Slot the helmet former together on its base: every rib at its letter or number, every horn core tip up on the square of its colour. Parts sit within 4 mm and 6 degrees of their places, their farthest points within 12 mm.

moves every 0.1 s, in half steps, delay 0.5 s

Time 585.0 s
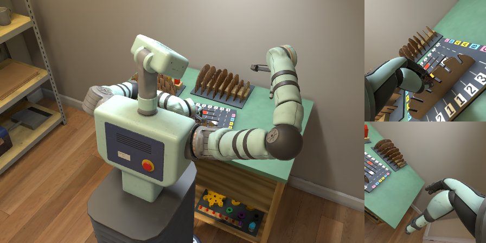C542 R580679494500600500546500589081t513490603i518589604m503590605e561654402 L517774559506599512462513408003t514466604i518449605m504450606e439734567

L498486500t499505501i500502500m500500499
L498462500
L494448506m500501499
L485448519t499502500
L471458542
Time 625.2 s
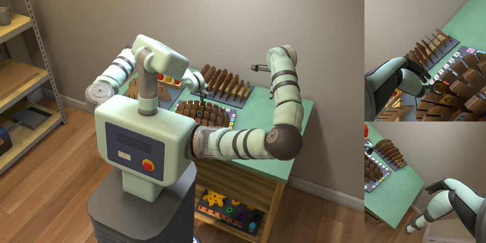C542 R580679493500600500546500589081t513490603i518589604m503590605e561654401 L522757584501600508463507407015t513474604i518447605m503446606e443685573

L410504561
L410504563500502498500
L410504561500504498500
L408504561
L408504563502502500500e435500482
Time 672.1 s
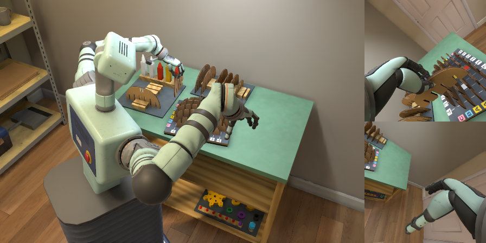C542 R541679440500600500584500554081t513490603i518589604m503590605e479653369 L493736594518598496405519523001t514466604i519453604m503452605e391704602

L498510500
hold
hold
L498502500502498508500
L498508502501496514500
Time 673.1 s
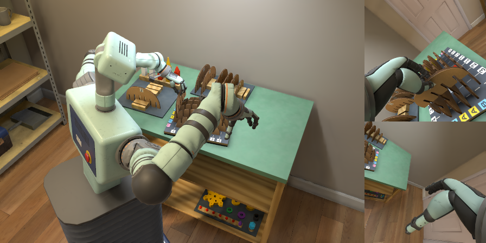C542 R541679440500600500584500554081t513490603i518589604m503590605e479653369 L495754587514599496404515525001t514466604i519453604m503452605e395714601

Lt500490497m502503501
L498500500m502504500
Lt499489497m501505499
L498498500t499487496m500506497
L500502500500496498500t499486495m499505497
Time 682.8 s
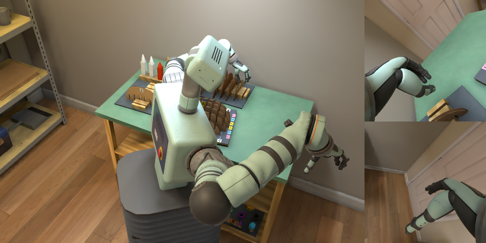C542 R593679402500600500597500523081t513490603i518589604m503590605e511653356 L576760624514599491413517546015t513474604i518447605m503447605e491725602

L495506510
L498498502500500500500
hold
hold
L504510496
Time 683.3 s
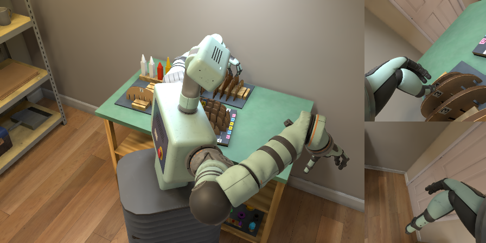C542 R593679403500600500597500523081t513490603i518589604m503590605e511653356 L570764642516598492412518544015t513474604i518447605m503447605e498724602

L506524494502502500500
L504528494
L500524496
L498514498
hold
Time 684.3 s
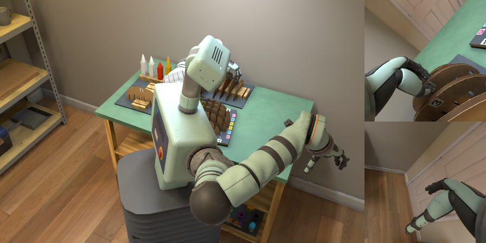C542 R593679403500600500597500523081t513490603i518589604m503590605e511653356 L571772643515599492412517545015t513474604i518447605m503447605e503727601

Lt501491499i499506499
Lt501489498
Lt502486496i499509497m500503499
Lt502484494i499509496m500504498
Lm500506497
Lm501507496
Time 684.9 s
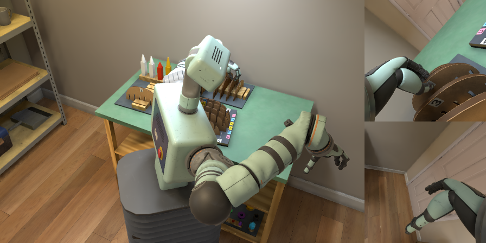C542 R593679402500600500597500523081t513490603i518589604m503590605e511653356 L571772643515599492412517545004t513468604i518452604m503452606e503727601

Lm501509496
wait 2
L498482498
L498466498
L498456498
L498454496
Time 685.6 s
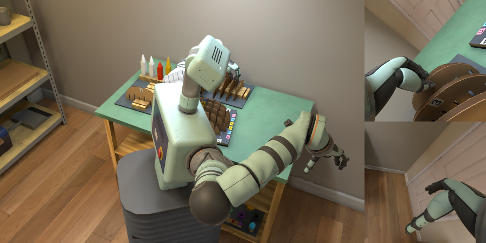C542 R593679402500600500597500523081t513490603i518589604m503590605e511653356 L570772643515599492412517545001t513466605i517452605m504452606e503727601

L498456498
L500464498
L500478498
hold
hold
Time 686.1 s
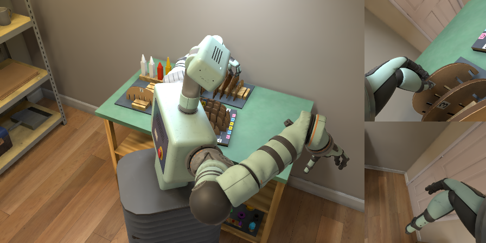C542 R593679403500600500597500523081t513490603i518589604m503590605e511653356 L570766643515599492412517545001t513466605i517452605m504453606e501725602

hold
L496466498
L494434496
L485412485
L472406472
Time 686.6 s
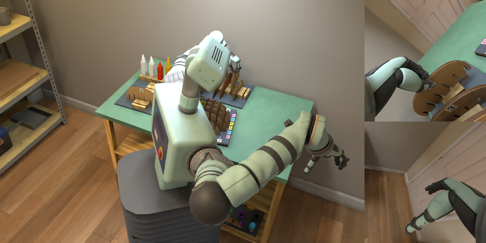C542 R593679402500600500597500523081t513490603i518589604m503590605e511653356 L571760643515599492412517545001t514466605i517452605m504454605e500722603

L450420457500498502500
L435442444
L424466431500500504500
L418484427500500504500
L416492425498498504500
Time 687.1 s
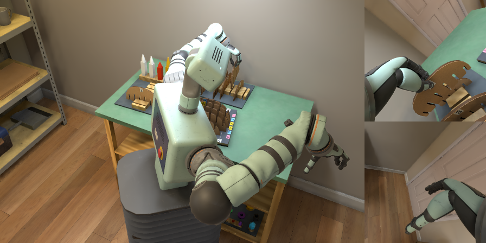C542 R593679403500600500597500523081t513490603i518589604m503590605e511653356 L569746641515599493412517545001t514466605i517452605m504454605e496717604

L414494427498498504500
L414494427500498504500
L414494427500498506500
L414496427
L414496427500500504500
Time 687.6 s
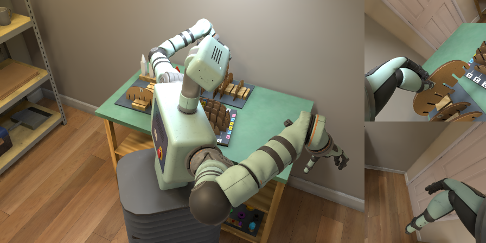C542 R593679402500600500597500523081t513490603i518589604m503590605e511653356 L548735623512599494411514543001t514466605i517452605m504454605e464713600

L416496427500498506500
L416498427e430510428
L420500431498500504500e436512424
L428506438498500504500
L447516453500498504500
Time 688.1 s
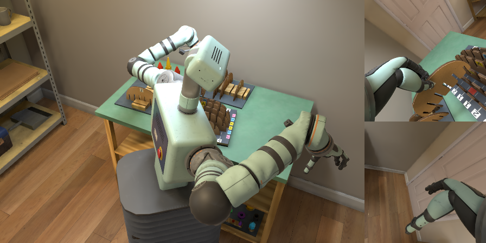C542 R593679402500600500597500523081t513490603i518589604m503590605e511653356 L525735603509599496410510542001t514466605i517452605m504454605e441718586

L464522470
L481526485498500502500
L494524496
L500512500
hold
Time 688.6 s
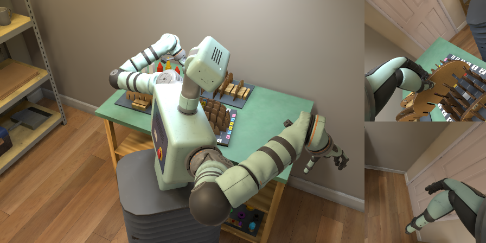C542 R593679402500600500597500523081t513490603i518589604m503590605e511654357 L506736587506600496409507541001t514466605i517452605m504454605e427721570

hold
hold
L502504502500502502500
L502510502502502504500
L502516502502502502500
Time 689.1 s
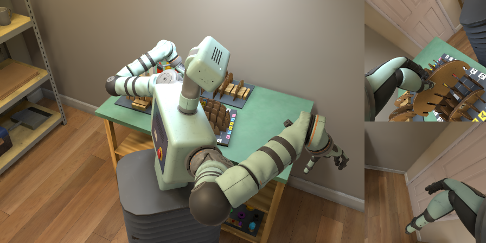C542 R593679402500600500597500523081t513490603i518589604m503590605e511654357 L503742584505600495409507540001t514466605i517452605m504454605e423724562

L500526500
L500538500e507536484
L500546498e513542483
L500540500
L500530500
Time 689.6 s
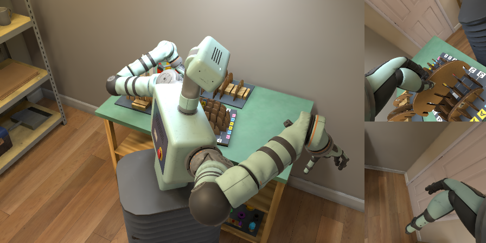C542 R593679402500600500597500523081t513490603i518589604m503590605e511654357 L503744585504600496409505541001t514466605i517452605m504454605e424725562

L500522500
L500518500
L498516500
L498514500
L500508502
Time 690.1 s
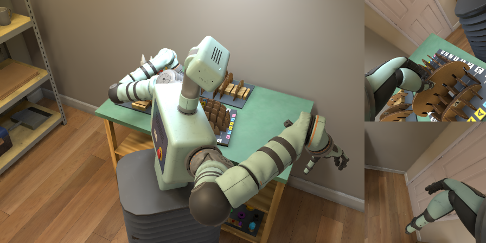C542 R593679402500600500597500523081t513490603i518589604m503590605e511653356 L503755584504600496409505542000t514466605i517453605m504454605e426734558

hold
hold
hold
L500506500
L500514500
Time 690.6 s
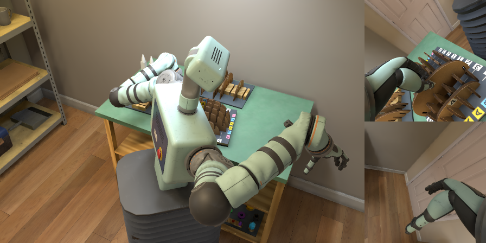C542 R593679402500600500597500523081t513490603i518589604m503590605e511653356 L503759584504600496409505542000t514466605i517453605m504454605e427736556

L500516500
L500516500
hold
hold
hold
L500516500
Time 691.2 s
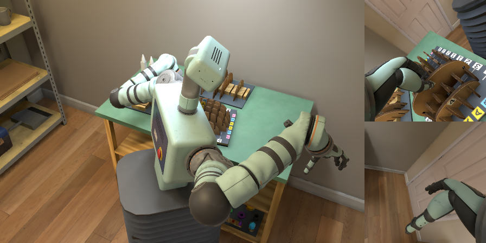C542 R593679402500600500597500523081t513490603i518589604m503590605e511653356 L503761585504600496409505542000t514466605i517453605m504454605e427738556

L500532500
L500530502e513526485
L500522502
L498512500
hold
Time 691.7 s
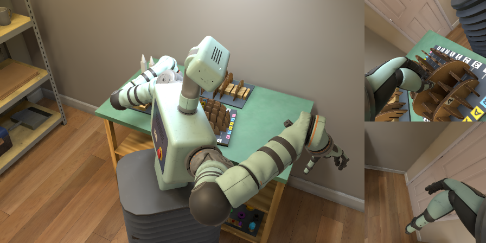C542 R593679402500600500597500523081t513490603i518589604m503590605e511653356 L503763585504600496409505542000t514466605i517453605m504454605e428739555

hold
L500502502t500496498i500507497m500499500
L500498502t500499499i500502499
Lt500501500i500499500
L498498500i500498500
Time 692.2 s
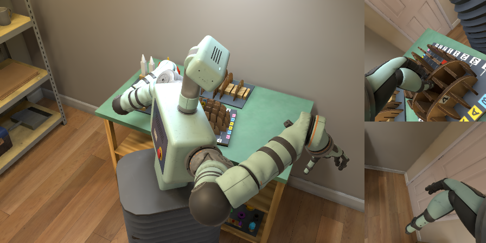C542 R593679402500600500597500523081t513490603i518589604m503590605e511653356 L503769584504600496409505542000t514466605i517453604m504454605e430743552

Lt500501500i500498500m500499500
L500498500t500502500i500498500m500498500
Lt499507500i500494501m500494500
Li500492501
Lt499504500i501491501
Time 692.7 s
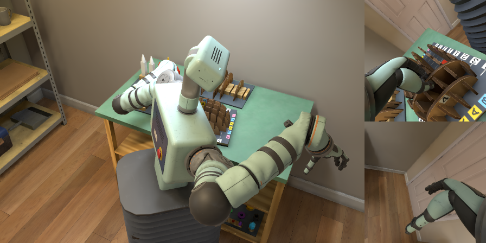C542 R593679402500600500597500523081t513490603i518589604m503590605e511653356 L503769585504600496409505542004t514468605i517451604m504452605e430743552

L502498500i501492500
Li501496500
hold
hold
L500470498
L500444498i500500501
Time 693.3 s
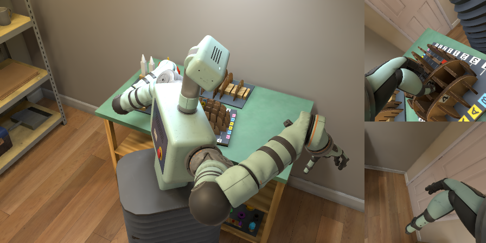C542 R593679402500600500597500523081t513490603i518589604m503590605e511653356 L503769585504600496409505542017t513474605i517443605m504447605e430743552

L500440498
L500448500i500503500e491470521
L500468500i500505500
Li500505499
Li500504500
hold
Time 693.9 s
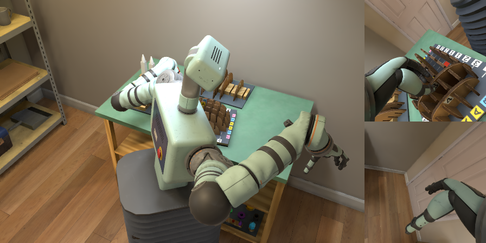C542 R593679402500600500597500523081t513490603i518589604m503590605e511653356 L503762585504600496409505542018t513475605i518441606m504447605e427737556

hold
R498488498e496490502 L498490500e488472503
R496474498e494474502 L498476500e477438509
R496460500e494458500 L498462500500500498500e475418513
R496450500500500498500e496452498 L498452500e477412515
